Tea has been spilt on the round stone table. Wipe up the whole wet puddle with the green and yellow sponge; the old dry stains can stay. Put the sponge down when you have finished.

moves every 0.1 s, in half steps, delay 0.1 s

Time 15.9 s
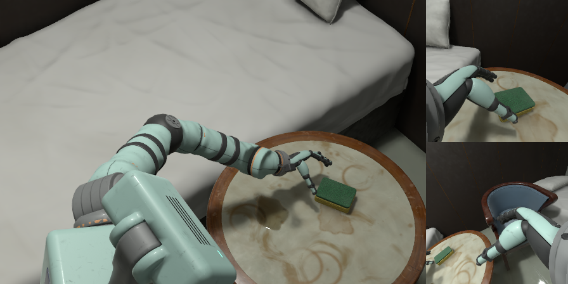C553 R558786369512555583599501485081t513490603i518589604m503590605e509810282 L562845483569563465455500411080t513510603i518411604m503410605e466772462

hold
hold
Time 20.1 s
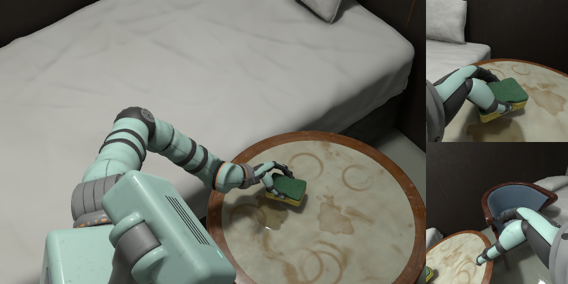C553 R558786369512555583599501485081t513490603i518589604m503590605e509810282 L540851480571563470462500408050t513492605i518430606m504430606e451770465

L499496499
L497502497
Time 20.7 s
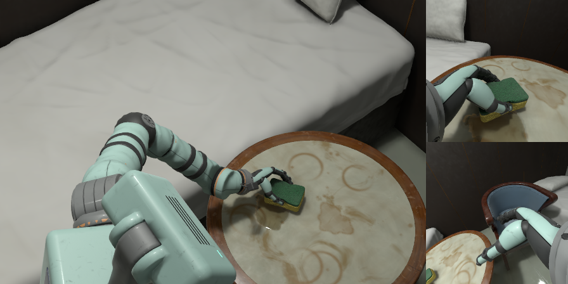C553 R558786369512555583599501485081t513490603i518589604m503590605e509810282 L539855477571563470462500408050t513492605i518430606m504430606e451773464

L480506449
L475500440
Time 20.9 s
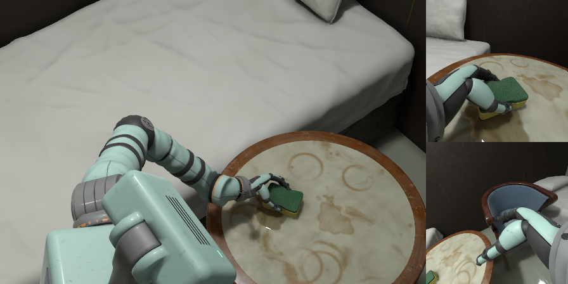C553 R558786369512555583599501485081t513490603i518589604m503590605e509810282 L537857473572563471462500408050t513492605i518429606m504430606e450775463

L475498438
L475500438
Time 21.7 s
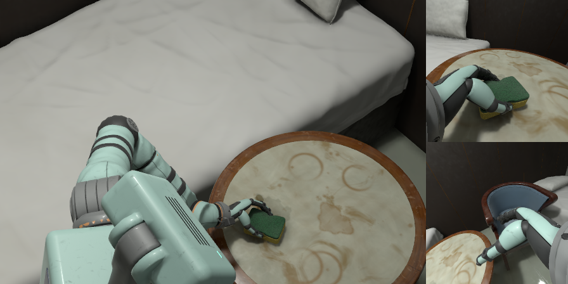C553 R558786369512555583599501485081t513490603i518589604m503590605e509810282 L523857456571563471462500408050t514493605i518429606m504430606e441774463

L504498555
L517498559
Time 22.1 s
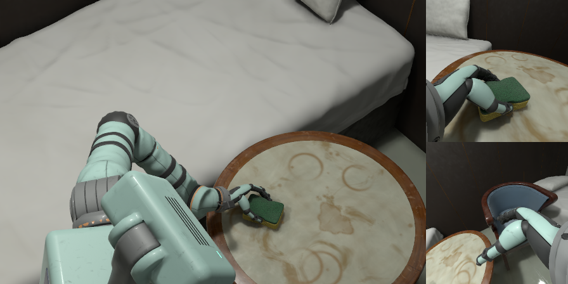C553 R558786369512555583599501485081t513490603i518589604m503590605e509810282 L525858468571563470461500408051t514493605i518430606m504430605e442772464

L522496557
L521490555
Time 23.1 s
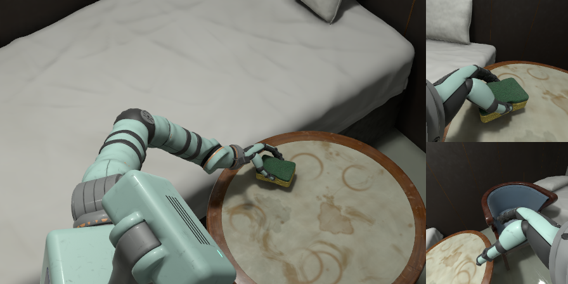C553 R558786369512555583599501485081t513490603i518589604m503590605e509810282 L534852496571564471462500408051t513493605i518430606m504430606e450771465

hold
hold
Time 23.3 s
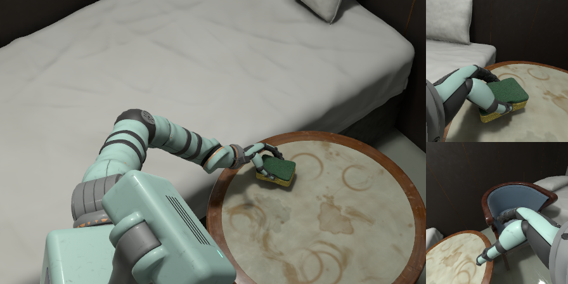C553 R558786369512555583599501485081t513490603i518589604m503590605e509810282 L534852496571564471462500407051t513493605i518430606m504430606e451771465

hold
hold
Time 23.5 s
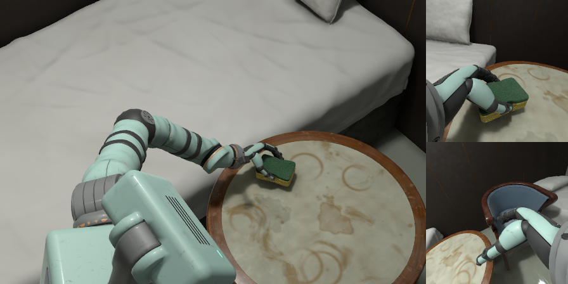C553 R558786369512555583599501485081t513490603i518589604m503590605e509810282 L534853496571564471462500407051t513493605i518430606m504430606e451771465

L501496499
hold
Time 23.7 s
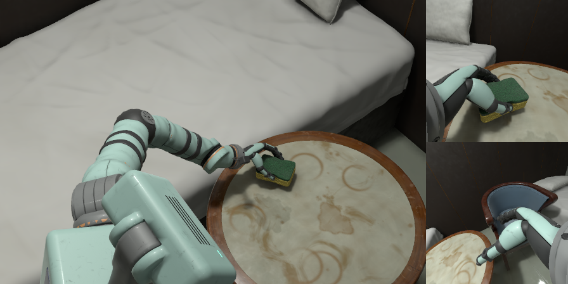C553 R558786369512555583599501485081t513490603i518589604m503590605e509810282 L534853496571564471462500407051t513493605i518430606m504430606e451771465

hold
hold
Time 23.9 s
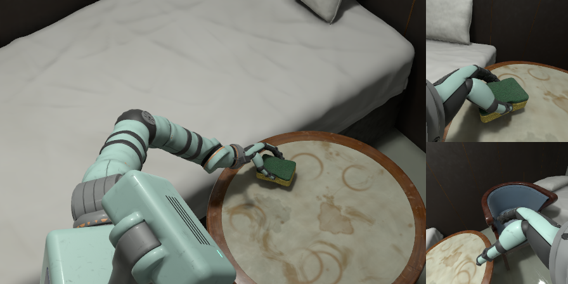C553 R558786369512555583599501485081t513490603i518589604m503590605e509810282 L534853497571564471462500407051t513493605i518430606m504430606e451771465

L499504496
L499514496
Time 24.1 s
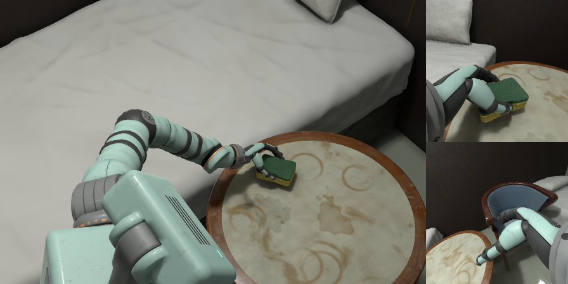C553 R558786369512555583599501485081t513490603i518589604m503590605e509810282 L534853497571564471462500407051t513493605i518430606m504430606e451771465

L499518499
L499516499
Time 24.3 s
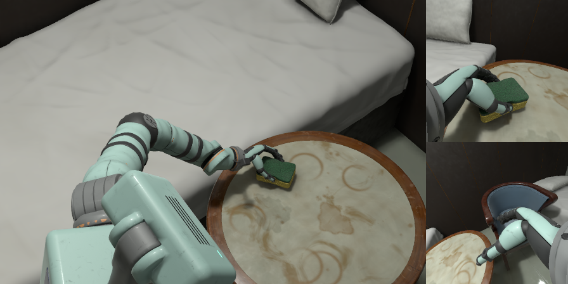C553 R558786369512555583599501485081t513490603i518589604m503590605e509810282 L534855496571564471462500407051t513493605i518430606m504430606e452773464

L500506497
hold
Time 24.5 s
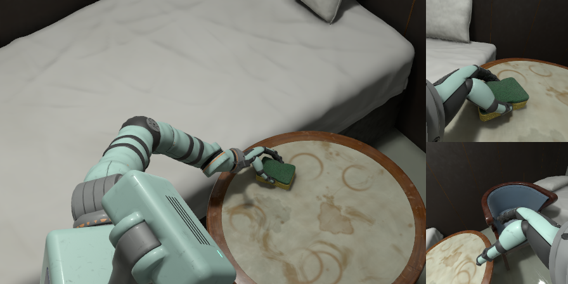C553 R558786369512555583599501485081t513490603i518589604m503590605e509810282 L534857496571564471462500407051t514493605i518430606m504430606e453775463

hold
hold
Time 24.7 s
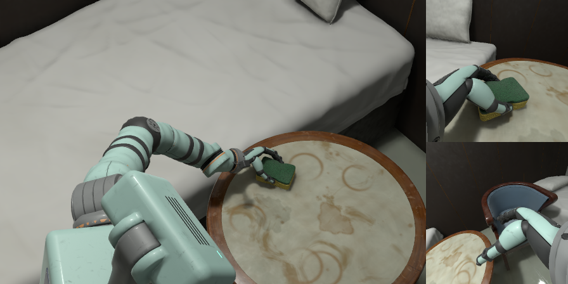C553 R558786369512555583599501485081t513490603i518589604m503590605e509810282 L534857496571564471462500407051t514493605i518430606m504430606e453775463

Lt499500500i500497500m500498500
L500494497t499508500i500490500m500490500
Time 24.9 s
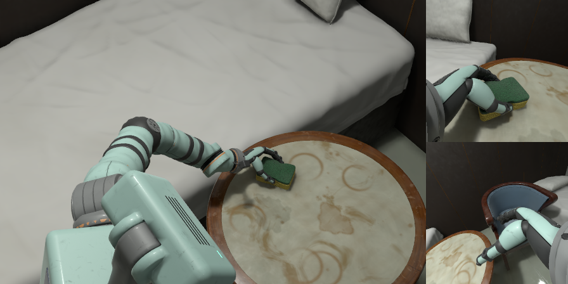C553 R558786369512555583599501485081t513490603i518589604m503590605e509810282 L534857497571564471462500407051t514493605i518430606m504430606e453775463

Lt499513499i500488500m500485499
L499492499t499512499m500486499
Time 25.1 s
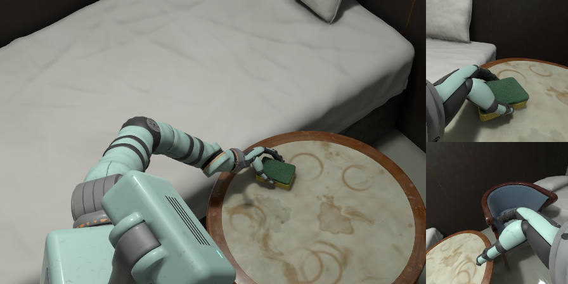C553 R558786369512555583599501485081t513490603i518589604m503590605e509810282 L534857496571564471462500407062t513498605i518423606m504424606e453775463

L497490497i500493499m500492499
L493482499m500497500
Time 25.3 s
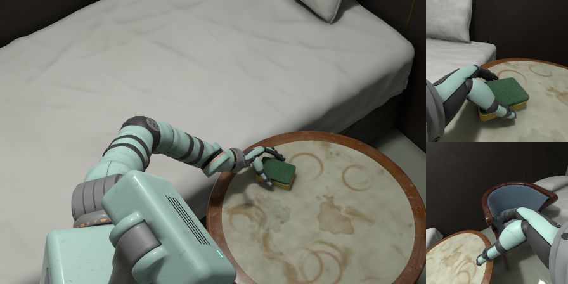C553 R558786369512555583599501485081t513490603i518589604m503590605e509810282 L534857497571564471462500407078t512506604i518417606m504414605e453775463

L486472503
L477458506
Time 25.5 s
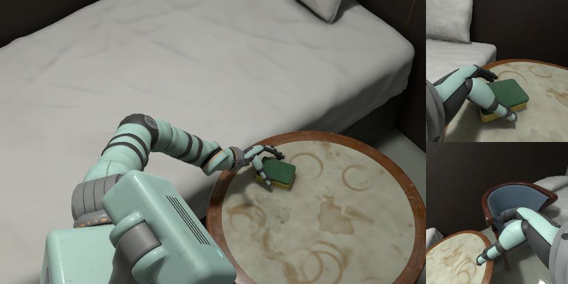C553 R558786369512555583599501485081t513490603i518589604m503590605e509810282 L533855497571564471462500407080t512508604i518414605m504413605e452774463

L472444508t500499500
L466430511
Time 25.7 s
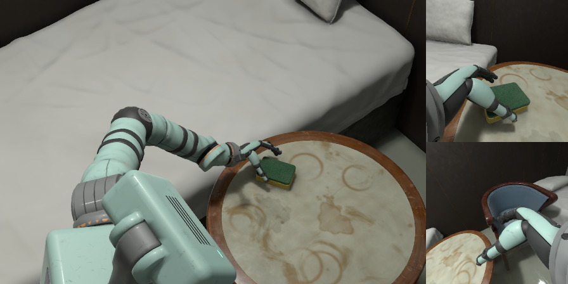C553 R558786369512555583599501485081t513490603i518589604m503590605e509810282 L531850498571564471462500407080t512508604i518414605m504413605e449770465

L463424511
L466424508
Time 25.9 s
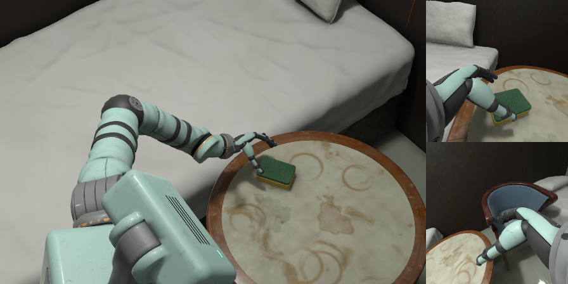C553 R558786369512555583599501485081t513490603i518589604m503590605e509810282 L527843500571564471463500407080t512507604i518414605m504413605e445763468

L470432507
L477448506
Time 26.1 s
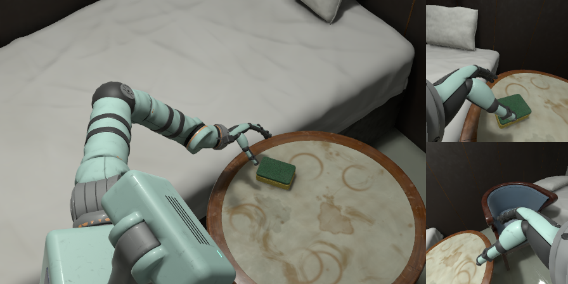C553 R558786369512555583599501485081t513490603i518589604m503590605e509810282 L523835501571564471463500407080t512507604i518414605m504413605e441755470

L486464503
L493480501
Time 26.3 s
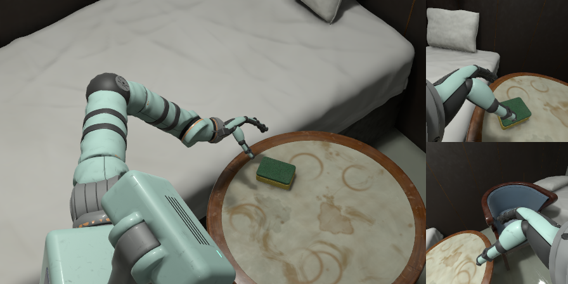C553 R558786369512555583599501485081t513490603i518589604m503590605e509810282 L521830502571564471462500407080t512507604i518414605m504413605e439749471

hold
hold
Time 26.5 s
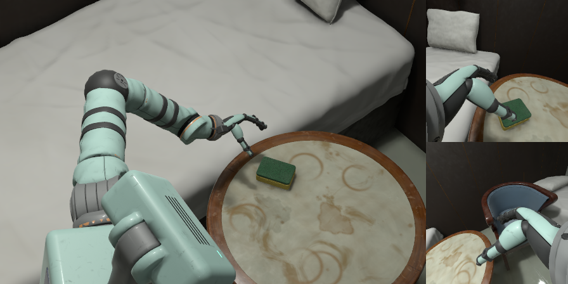C553 R558786369512555583599501485081t513490603i518589604m503590605e509810282 L521829502571564471462500407080t512507604i518414605m504413605e438747471

hold
L499496496
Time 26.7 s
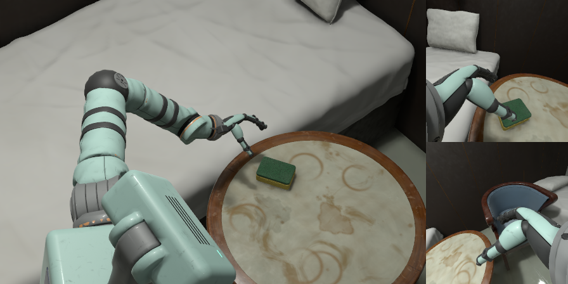C553 R558786369512555583599501485081t513490603i518589604m503590605e509810282 L521829502571564471462500407080t512507604i518414605m504413605e438747471

hold
hold
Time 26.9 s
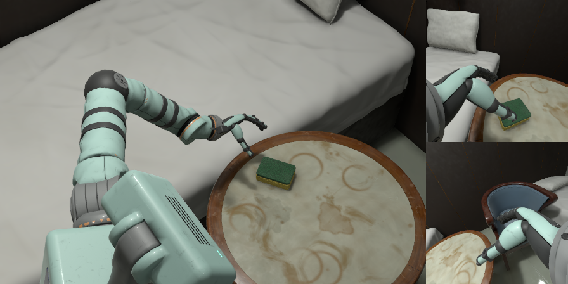C553 R558786369512555583599501485081t513490603i518589604m503590605e509810282 L521829502571564471462500407080t512507604i518414605m504413605e438747471

hold
hold
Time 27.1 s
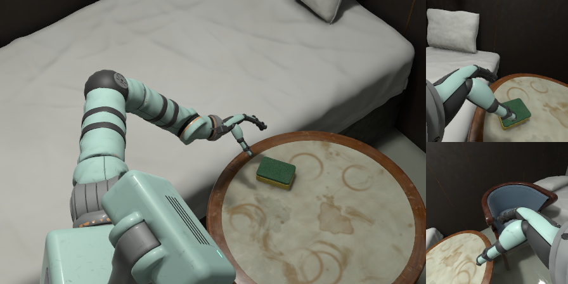C553 R558786369512555583599501485081t513490603i518589604m503590605e509810282 L521829502571564471462500407080t512507604i518414605m504413605e438747471

hold
hold
